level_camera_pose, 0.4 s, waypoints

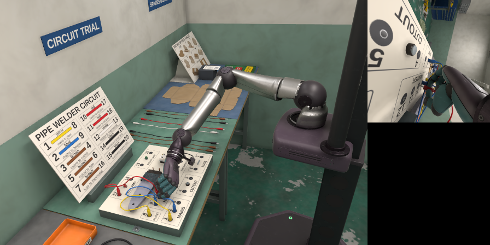R -150 746 786, -76 54 -36, 42 -1 -91, 0, tips 16 35 106, 19 55 108, 6 45 63, -10 43 57, -22 42 51. Base. Camera 1591, -3 50 87, 100 7 0
R462686447424554464542499409000t500500500i500500500m500500500r500500500l500500500 B500500500

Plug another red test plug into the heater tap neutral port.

R464687448t502508496i502492495m500500499
